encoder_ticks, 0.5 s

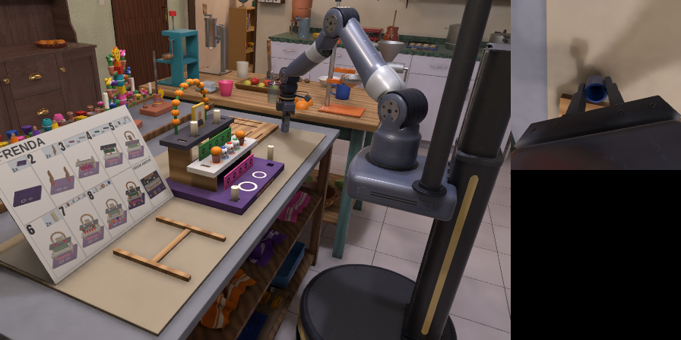R joints 31 59 68 0 53 116, 532 -283 44, 1 0 -100, -54 84 0, 36. Torso joints 502. Base. Camera -2 1199 595, 37 -82 -44, -90 -43 4
2401,2715,2820,2050,2653,3370,36,502,0,0,2048

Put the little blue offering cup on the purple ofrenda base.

2314,2565,3059,2049,2569,3382,30,502,0,0,2048
